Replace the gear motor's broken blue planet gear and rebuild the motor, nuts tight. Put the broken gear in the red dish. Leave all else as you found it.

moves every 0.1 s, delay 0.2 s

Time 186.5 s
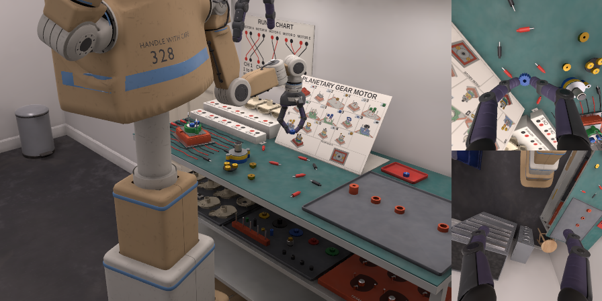C523 R511543500500600500547500589126t500426646i500574647e452484505 L551666678500600500403500474015t500513646i500481647e499617637

B451513573
B454512569
B458512562
B466510550
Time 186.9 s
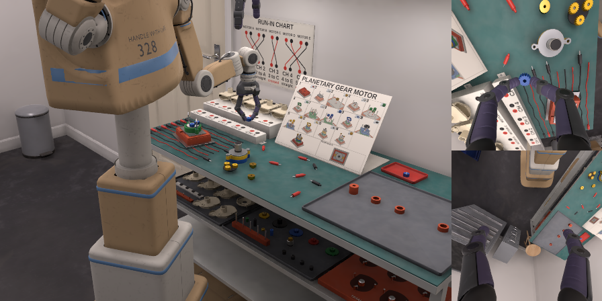C523 R509543530500600500527500596126t500426646i500574647e451484522 L512666712500600500411500455015t500513646i500481647e471617661

B475507537
B486504521
hold
hold
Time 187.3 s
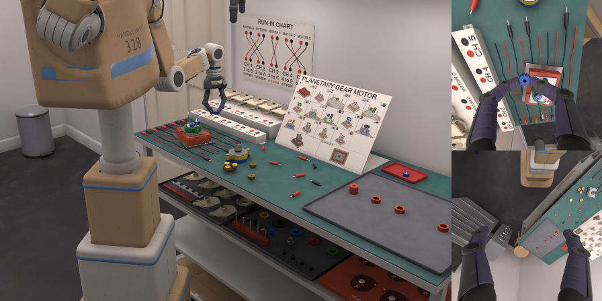C523 R504542548500600500514500599126t500426646i500574647e448485534 L482666729500600500417500444015t500513646i500481647e446617674

hold
hold
hold
hold
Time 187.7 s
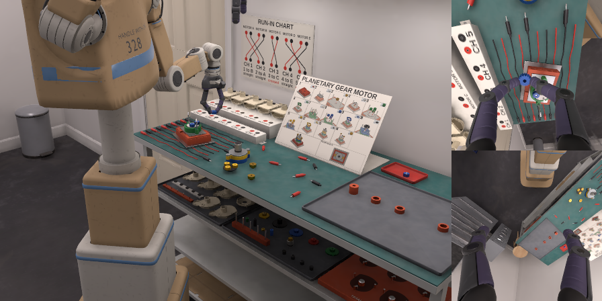C523 R505543548499600500514500599126t500426646i500574647e448485535 L483665729500600500418500443015t500513646i500481647e444617675

hold
hold
hold
hold
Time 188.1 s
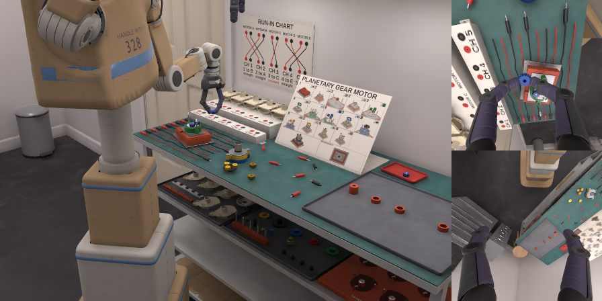C523 R504543548500600500514500599126t500426646i500574647e448484535 L482666729500600500418500443015t500513646i500481647e444617675

L493499502500499500500
L487500506500497500500
L480501510500494500500
L475501513501490500500
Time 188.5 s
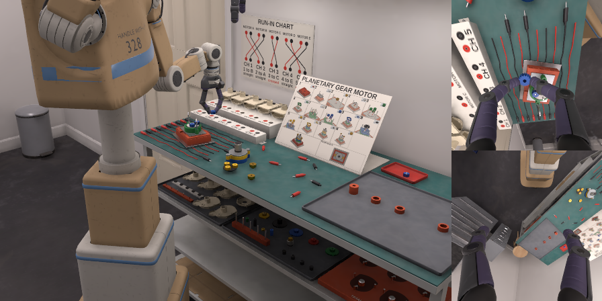C523 R505543548500600500514500599126t500426646i500574647e448484535 L481666730500600500418500442015t500513646i500481647e444617675

L467502517501485500500
L461503520500482500500
L463503520500484500500
L468502517501487500500t500495498i500507498
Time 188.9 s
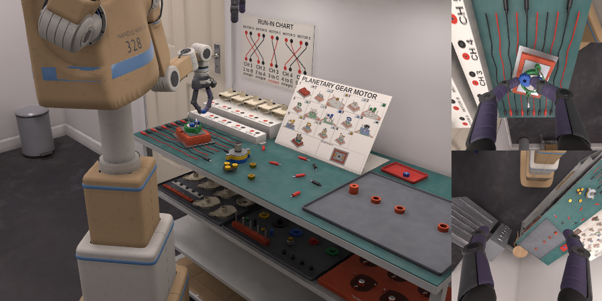C523 R505543548500600500514500599126t500426646i500574647e448484535 L469667736500600500429500429015t500513646i500481647e441617676

L477502511501492500500t500494498i500508498
L485501506500495500500t500496499i500506499
L493500503
L497499501
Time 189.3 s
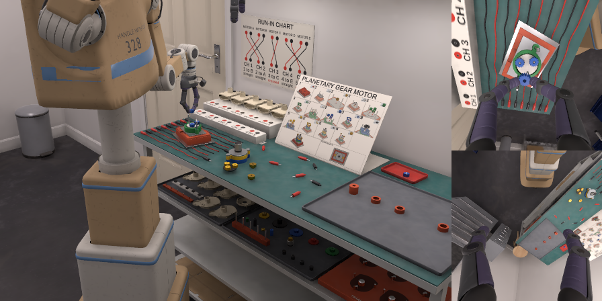C523 R504543548500600500514500599126t500426646i500574647e448485535 L458669743501600500442500419014t500512645i500481647e438617679

Lt500496498
hold
hold
L497505497501500500500
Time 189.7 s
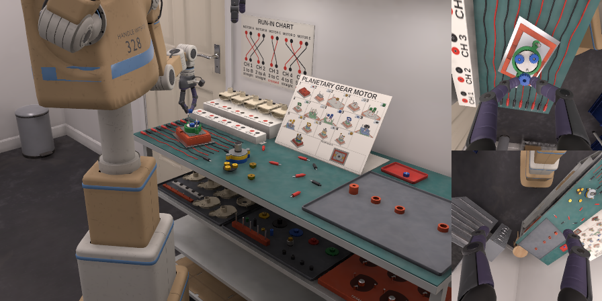C523 R505543548500600500514500599126t500426646i500574647e448485535 L457669744500600500443500418015t500512646i500481647e437617680

L495512497
L495519498
L497522499
L499518499i500507498
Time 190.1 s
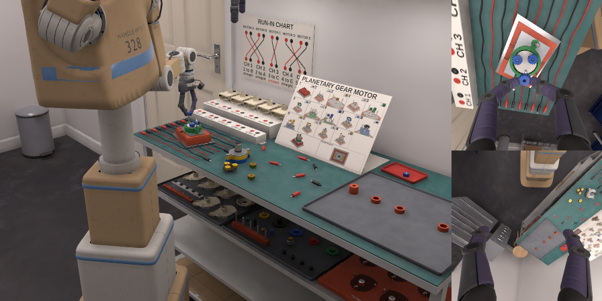C523 R505543548500600500514500599126t500426646i500574647e448485535 L456673743500600500443500418015t500512645i500481647e436618679

L499510499t500495498i500508497
L499505499t500496499i500507498
L499504499i500506498
L499503500
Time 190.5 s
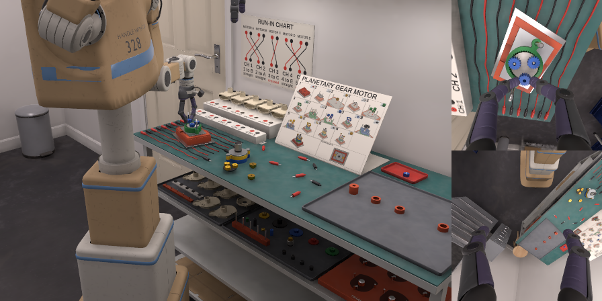C523 R505543548500600500514500599126t500426646i500574647e448485535 L456680743500600500443500418014t500512645i500481647e434618679

L499502500
hold
hold
Lt500495498i500507498
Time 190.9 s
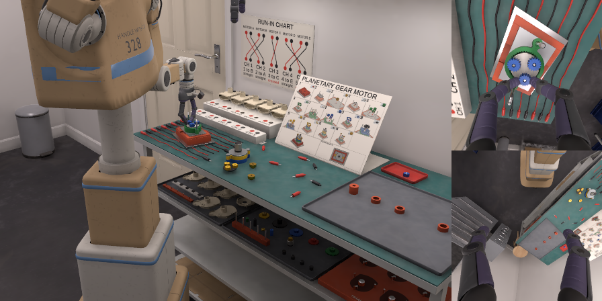C523 R505543548500600500514500599126t500426646i500574647e448485535 L456682743500600500443500418015t500513646i500481647e433618680

Lt500494497i500508497
Lt500493497i500510497
Lt500492497i500511497
Lt500495498i500507498
Lt500499499i500502499
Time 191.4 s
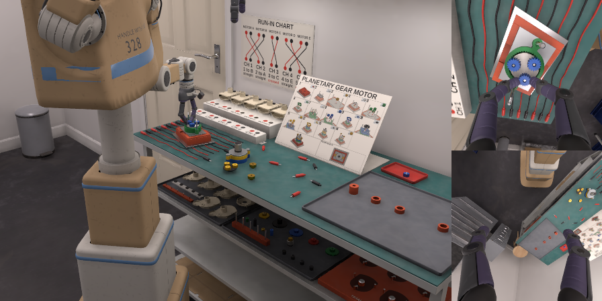C523 R505543548500600500514500599126t500426646i500574647e448485535 L456682743500600501443501418014t500512645i500481647e433618680

Lt500501500i500499500
Lt500503500i500497500
L499498499t500505500i500495500
L499493499t500520500i500482500
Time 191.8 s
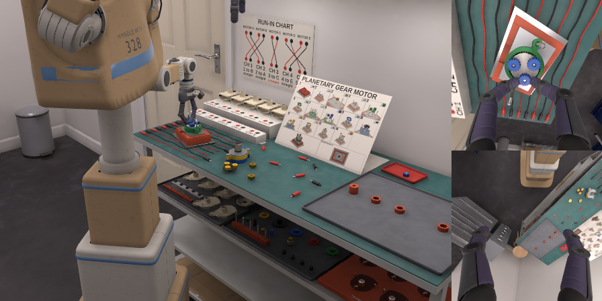C523 R505543548500600500514500599126t500426646i500574647e448485535 L456682743500600501443501418016t500513645i500481647e433618680

L499486499t500526500i500472499
L499479499t500520500i500483499
L499475499i500494500
L499474499
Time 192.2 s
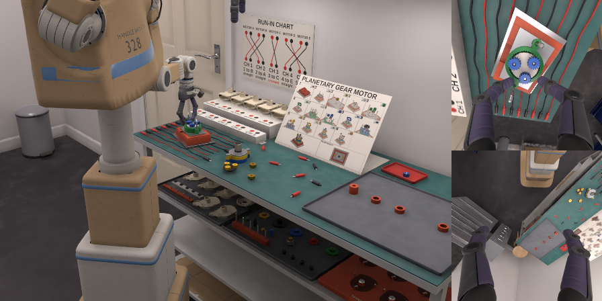C523 R505543548500600500514500599126t500426646i500574647e448485535 L456679743500600501443501418050t500532646i500465647e434618679

L499476499
L499482499
L499488499
hold
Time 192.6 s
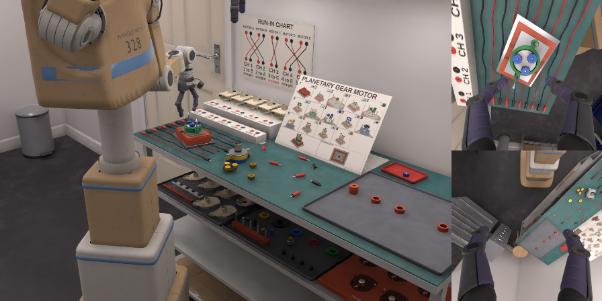C523 R505543548500600500514500599126t500426646i500574647e448485535 L456670743500600501443501418066t500541646i500459647e437618679

hold
hold
hold
L499498500
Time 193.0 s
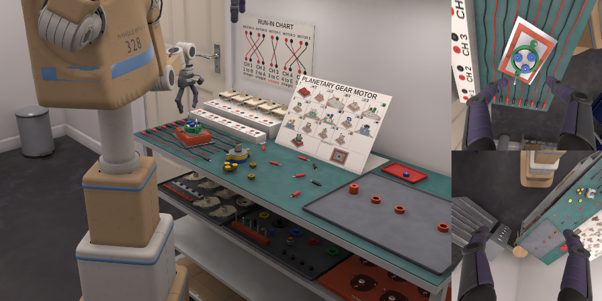C523 R505543548500600500514500599126t500426646i500574647e448485535 L456667743500600500443500418066t500541646i500459647e437617679

L499497500e495500503
L499497500e490500504
L499498500e488500504
L499499499e489500504
L499500497e491500503
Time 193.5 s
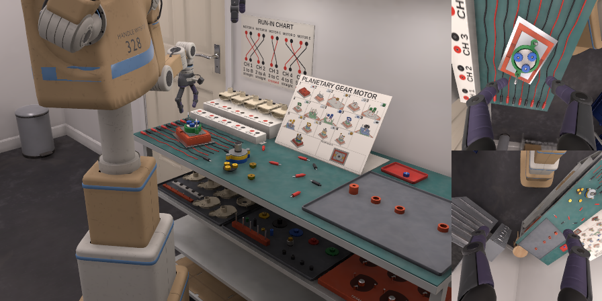C523 R505543548500600500514500599126t500426646i500574647e448485535 L456667743500600500443500418066t500541646i500459647e435618679

Le494500502
hold
hold
hold
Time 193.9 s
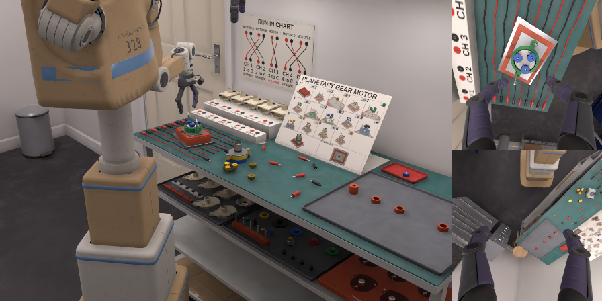C523 R505543548500600500514500599126t500426646i500574647e448485535 L456667743500600501443501418066t500541646i500459647e431618680

hold
L503499492500502500500
L507499485500504500500
L512499474500508500500
L517500466500513500500
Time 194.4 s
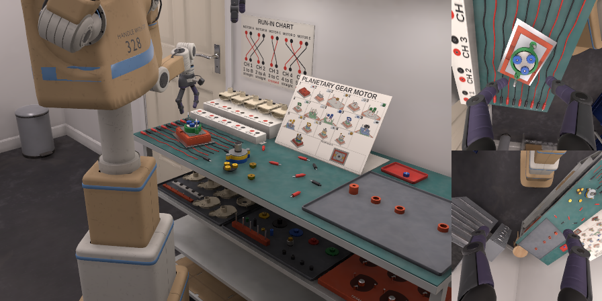C523 R505543548500600500514500599126t500426646i500574647e448485535 L457667741500600500441500419066t500541646i500459647e431618680

L523501456500519500500
L528502447499525500500
L529504445499529500500
L530506443499532500500
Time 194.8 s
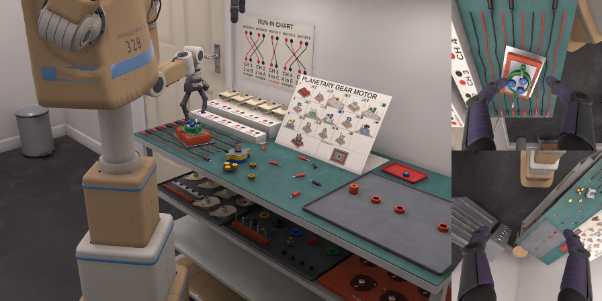C523 R505543548500600500514500599126t500426646i500574647e448485535 L466668726500600501425500434066t500541646i500459647e428619671

L530509443499534499500
L530510443499535499500
L530511445499534499500
L531512443499534500500
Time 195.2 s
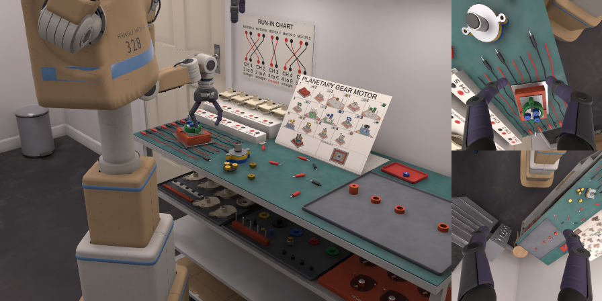C523 R505543548500600500514500599126t500426646i500574647e448485535 L478671702500600501403500474066t500541646i500459647e424619663

L530513446499531500500
L529515447499528499500
L523519456499522499500
L518522465499517499500
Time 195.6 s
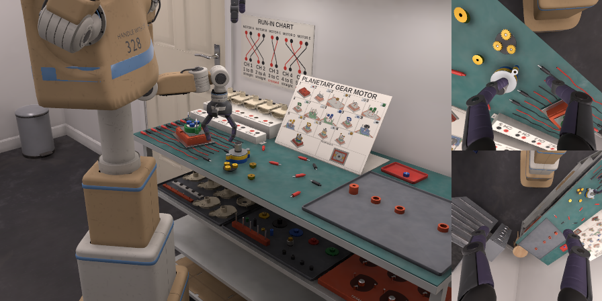C523 R505543548500600500514500599126t500426646i500574647e448485536 L491677679499600501402499521066t500541646i500459647e425619663

L512519477499511499500
L508513486499507499500
L503507493
L501502497
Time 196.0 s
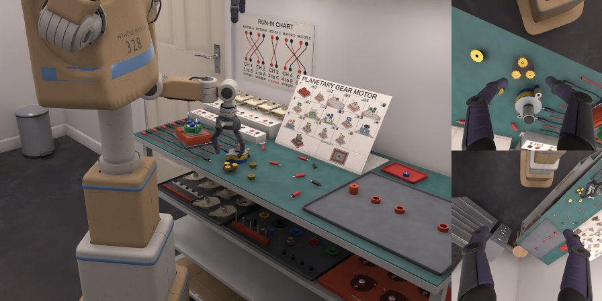C523 R505543548500600500514500599126t500426646i500574647e448484535 L498685666500600501409500541066t500541646i500459647e430619666

hold
hold
hold
hold
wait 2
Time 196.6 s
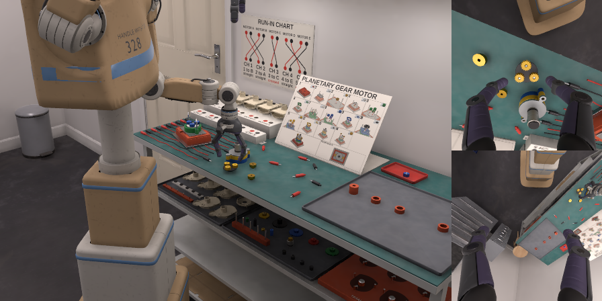C523 R505543548500600500514500599126t500426646i500574647e448484535 L499687665500600500410500543066t500541646i500459647e431619666

hold
L499504501
L499511501
L500517501
L499520500
L499518500
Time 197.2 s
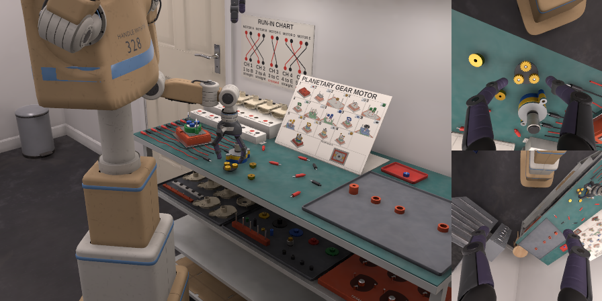C523 R505543548500600500514500599126t500426646i500574647e448484535 L499690665500600500410500543066t500541646i500459647e432619666

L499513500
L499506499
L499502499500500500500
hold
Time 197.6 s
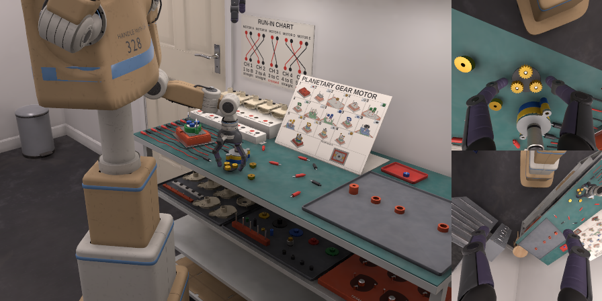C523 R505543548500600500514500599126t500426646i500574647e448484535 L499697665500600500410500543066t500541646i500459647e434619668

hold
hold
Lt500488500i500512500
L499498499
L499498498t500493500i500507500
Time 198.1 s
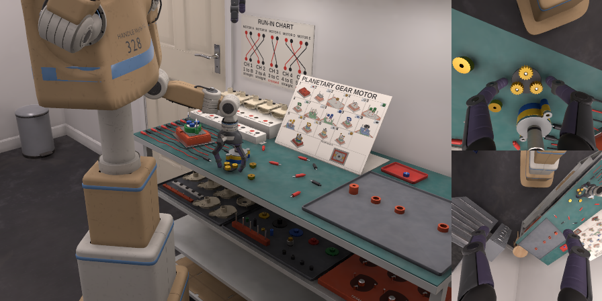C523 R505543548500600500514500599126t500426646i500574647e448484535 L499698665500600500410500543065t500541646i500459647e434619668

Lt500497500i500505499
hold
Lt500496499i500506498
Li500506499
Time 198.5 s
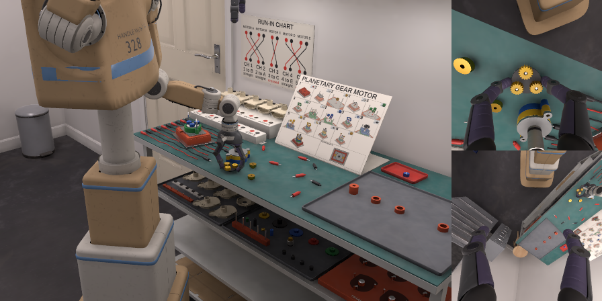C523 R505543548500600500514500599126t500426646i500574647e448484535 L499698665500600500410500543048t500532646i500467647e434619668

hold
L499494499
L499489500
L499484500
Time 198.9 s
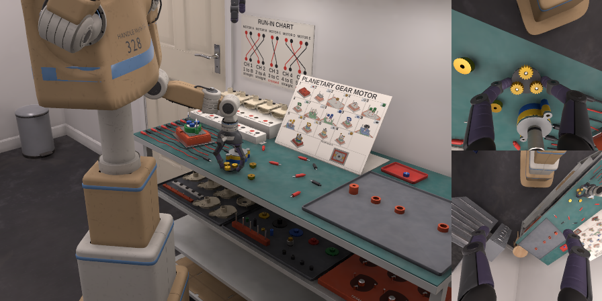C523 R505543548500600500514500599126t500426646i500574647e448484535 L499698665500600500410500543048t500532646i500468647e434619668

L499481499
L498478499
L498477500
L497479503
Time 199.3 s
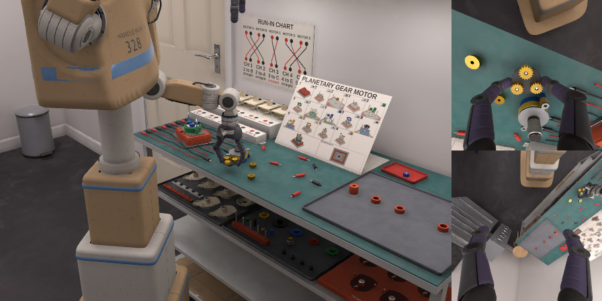C523 R505543548500600500514500599126t500426646i500574647e448484535 L499691665500600500410500543048t500532646i500468647e432619667

L496481507
L491479517500499500500
L486477527500497500500
L479478540501495500500
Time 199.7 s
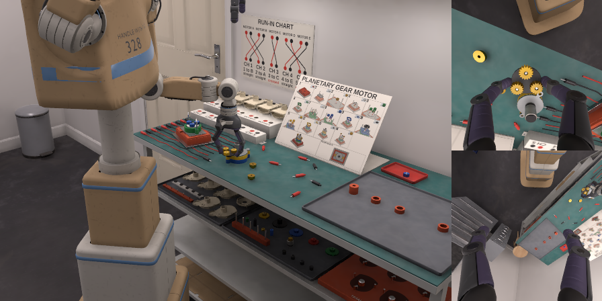C523 R505543548500600500514500599126t500426646i500574647e448485535 L498683667500600500410500543048t500532646i500468647e430619665

L475480550501494500500
L472483556501493501500
L472485557500492501500
L472486558501491501500
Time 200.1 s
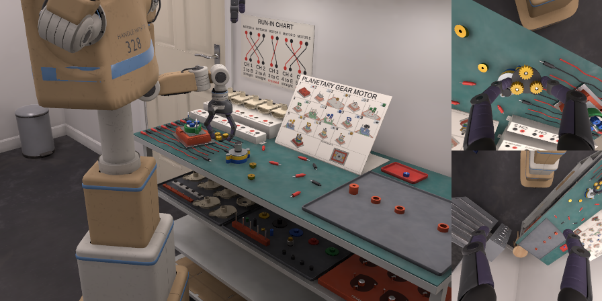C523 R504543548500600500514500599126t500426646i500574647e448484535 L489674685501600500407501536048t500532646i500468647e426619661

L472486557501491500500
L471488559501491500500
L472491558501491501500
L472493559501492501500
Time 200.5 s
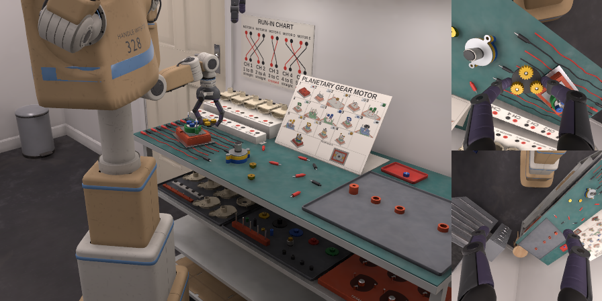C523 R505543548500600500514500599126t500426646i500574647e448485535 L478669709501600499403501524048t500532646i500468647e430619661

L472495558501493500500
L475497552502494500500
L479497544502495501500
L485497531501497501500
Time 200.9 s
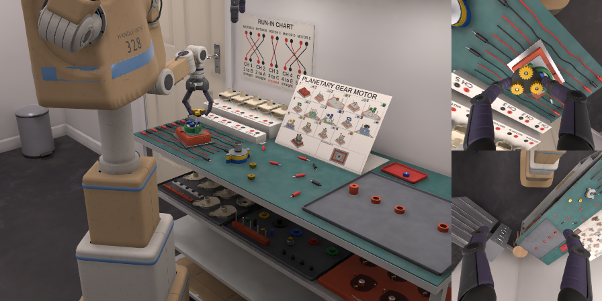C523 R505543548500600500514500599126t500426646i500574647e448485535 L466668734501600499401501514048t500532646i500468647e436619672

L490498520501498500500
L495499509
L497498503
hold
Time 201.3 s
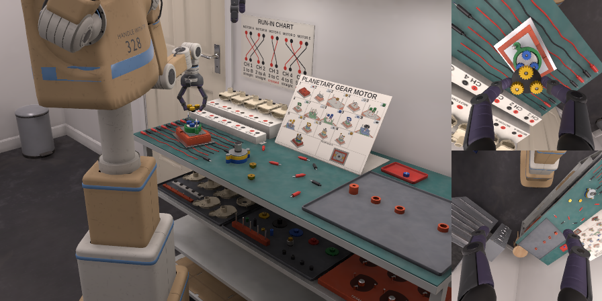C523 R505543548500600500514500599126t500426646i500574647e448485535 L461668746500600500400500509048t500532646i500468647e437617682

hold
L499499500
hold
hold
hold
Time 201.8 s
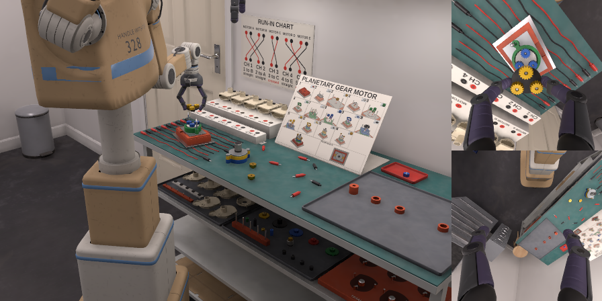C523 R505543548500600500514500599126t500426646i500574647e448485535 L461668746500600500400500509048t500532646i500468647e437617683

L499502494
L498506489
L498508487
L498508489
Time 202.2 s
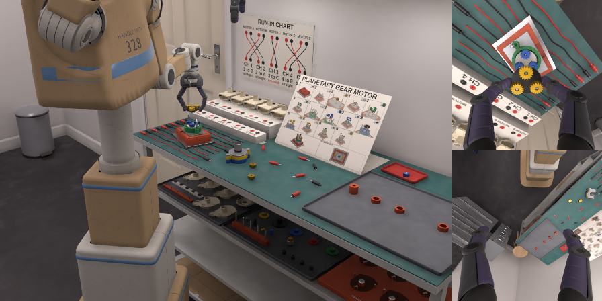C523 R505543548500600500514500599126t500426646i500574647e448485535 L461669745500600500400500509048t500532646i500468647e437617682

L499509493
L499510497
L499511499
L499511499
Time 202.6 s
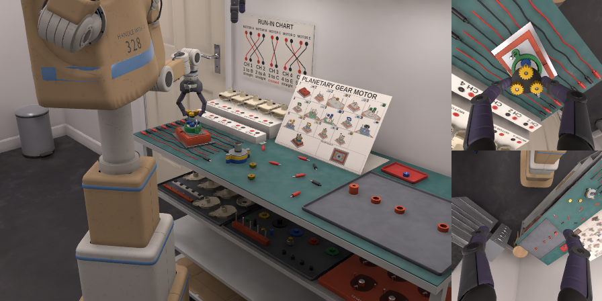C523 R505543548500600500514500599126t500426646i500574647e448485535 L461673741500600500400500509047t500532646i500468647e435618679

L499508499
L499505499
L499502499
hold
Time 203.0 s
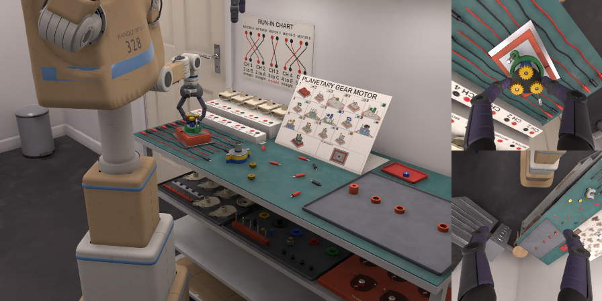C523 R505543548500600500514500599126t500426646i500574647e448485535 L461678741500600500400500509048t500532646i500468647e435618679

L498499499
L498500499
hold
hold
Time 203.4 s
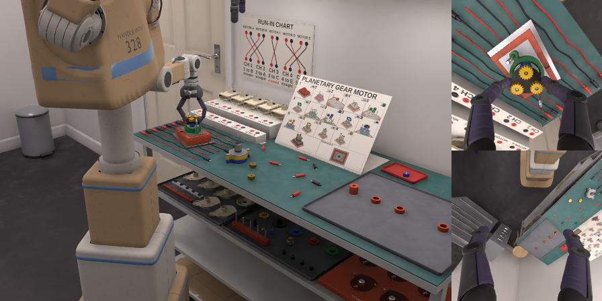C523 R505543548500600500514500599126t500426646i500574647e448485535 L461679741500600500400500509048t500532646i500468647e435618679

hold
L499501500
L499503501
L499503501
L499502500
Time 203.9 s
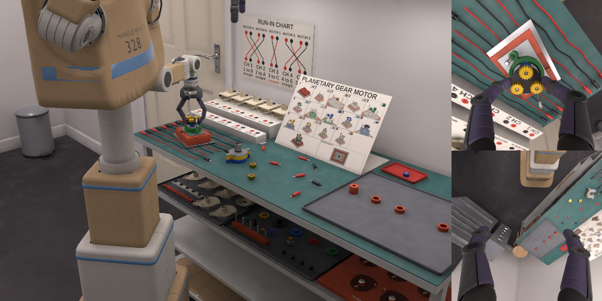C523 R505543548500600500514500599126t500426646i500574647e448485535 L460680741500600500400500509048t500532646i500468647e434618679

hold
L499499499
hold
hold
